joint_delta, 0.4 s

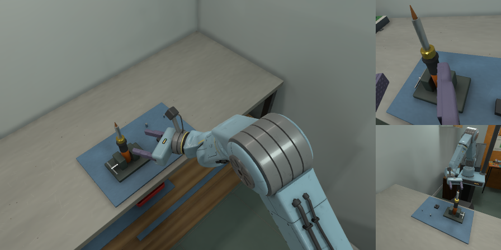R joints 2 41 -15 111 117 77 5, 706 -33 179, 91 39 -14, 39 -92 0, 60. Torso joints 524. Base. Camera 268 225 825, 46 -43 -78, -70 -71 -2

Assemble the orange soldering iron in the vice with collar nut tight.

done
